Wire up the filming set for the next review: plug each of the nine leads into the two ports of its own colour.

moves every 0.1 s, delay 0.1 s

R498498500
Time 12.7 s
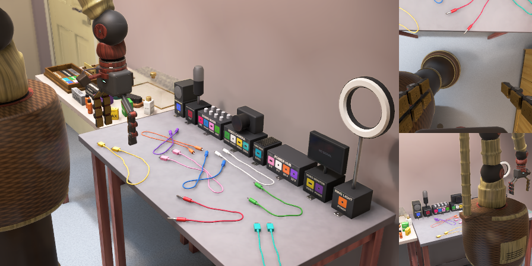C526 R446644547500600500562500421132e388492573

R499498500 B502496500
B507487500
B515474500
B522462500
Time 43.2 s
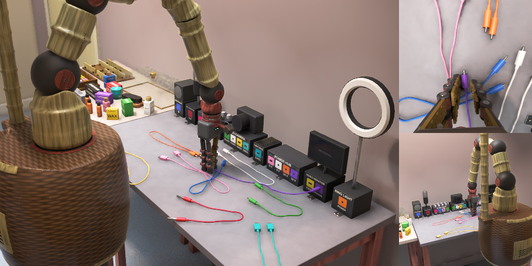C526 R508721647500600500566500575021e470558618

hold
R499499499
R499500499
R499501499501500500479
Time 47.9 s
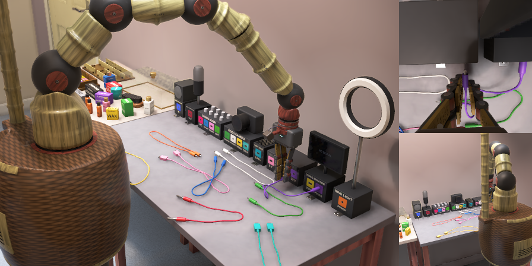C526 R567713616500600500558500419011e494570595

R498497501
hold
hold
R502499502
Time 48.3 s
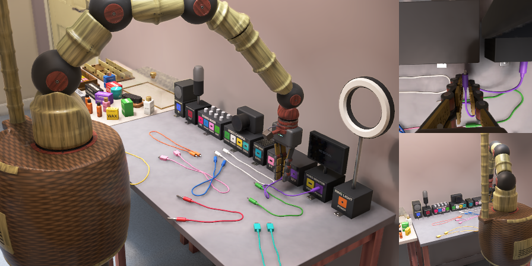C526 R566713616500600500558500419011e494569595

R505499504500500499500
R507498505
R506498505
R505497504
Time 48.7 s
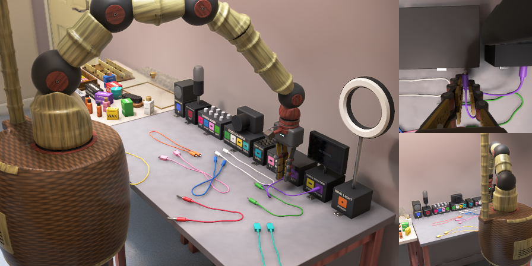C526 R568713618500600500558500419011e495571596

R504497504
R503497503
R504497504501500499500
R506496505501500498500
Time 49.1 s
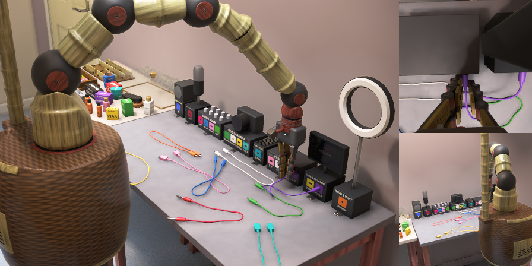C526 R570713619500600500558500419011e495572597

R507496505
hold
hold
hold
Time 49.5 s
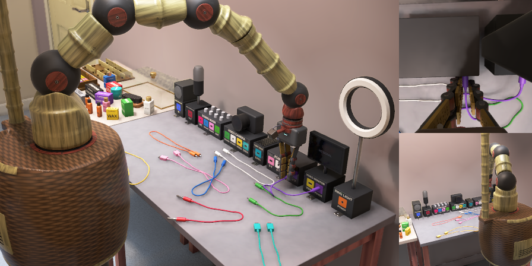C526 R571714619500600500558500419011e496573597

R507493506
R510493508502500497500
R513492510502500496500
R515491511
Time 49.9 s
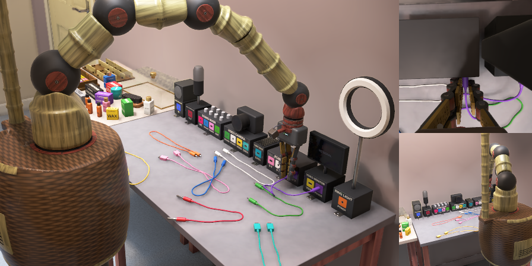C526 R571714620499600500558500418011e496574597

R516491511503499495500
hold
R509494506502500496500
R505495504501500497500
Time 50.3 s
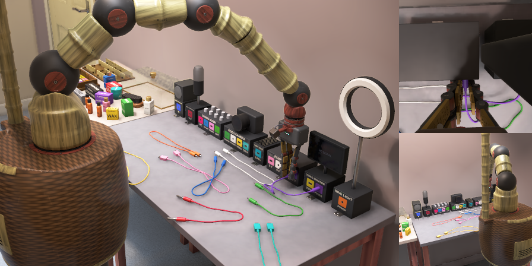C526 R572713620500600501558501419011e497575598

R500497501501500498500
R496498498500500499500
R495498498
hold
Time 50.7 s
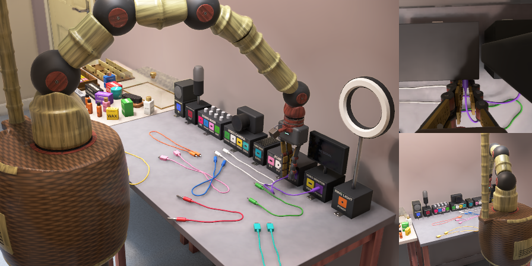C526 R572713620500600500558500419011e496573597

hold
R497498499500500500510
R498498500500500501509
hold
